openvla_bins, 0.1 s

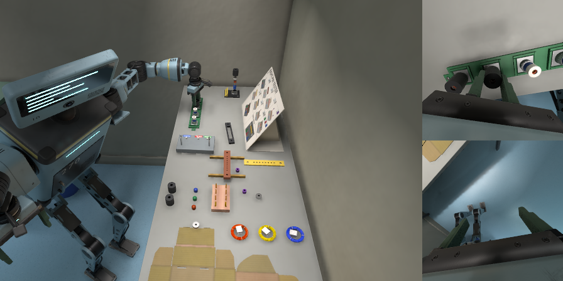R -494 269 771, 0 76 65, -45 58 -68, 110. L -89 -230 1700, 0 75 66, -47 58 -66, 34. Base. Camera 983, 0 -76 -65

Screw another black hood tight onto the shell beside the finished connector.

128 128 128 128 128 128 255 128 128 128 127 160 156 71 128 128 128
